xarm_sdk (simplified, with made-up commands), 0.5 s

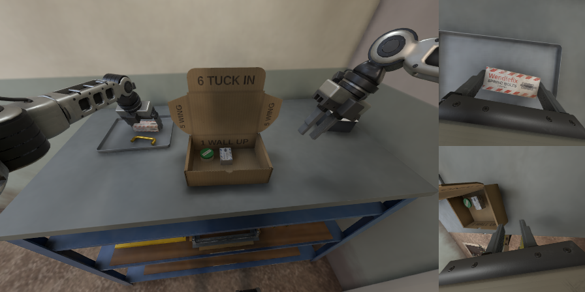R 440 -282 144, 2 42 -91, -5 -90 -42, 32. L 693 236 25, 36 -4 -93, -11 -99 0, 101. Base. Camera 123 -8 404, 74 -7 -67, -10 -100 0
right.set_servo_cartesian([440.3, -282.3, 144.2, -155.0, 0.1, -3.0])
right.set_gripper_position(248)
left.set_servo_cartesian([693.0, 235.8, 25.1, -180.0, -21.1, -6.4])
left.set_gripper_position(784)
base.move(0.0, 0.0, 0.0)

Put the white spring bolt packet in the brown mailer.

right.set_servo_cartesian([440.0, -282.4, 144.5, -155.0, 0.1, -3.0])
left.set_servo_cartesian([637.4, 220.8, 93.4, -179.9, -21.3, -5.9])
left.set_gripper_position(765)
base.move(-0.1, 0.0, 0.0)
